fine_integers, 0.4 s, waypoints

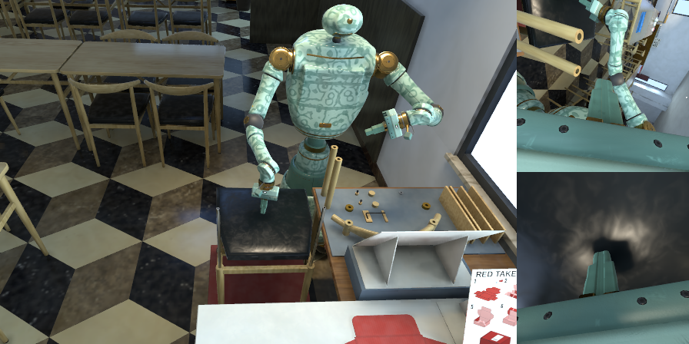R 534 -293 811, 23 -5 -97, -19 -98 0, 0. L 413 117 1170, -3 -88 -47, -2 -47 88, 0. Base. Camera 1650 -360 1976, -76 2 -65, -1 100 5
53385,-29267,81124,30797,-2995,3706,0,41347,11659,116992,20596,-415,-161,0,0,0,0

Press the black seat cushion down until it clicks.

53293,-29300,80848,30789,-2983,3722,0,41382,11661,116960,20596,-416,-159,0,1,0,0
